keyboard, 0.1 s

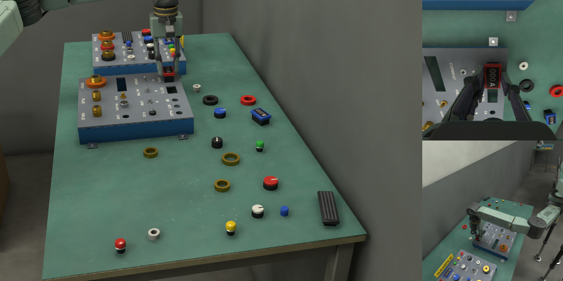R -115 575 1333, 0 100 0, 98 0 20, 31. Base. Camera 664, 0 52 85, 100 -1 0

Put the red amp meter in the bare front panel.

> d1 f4 x31
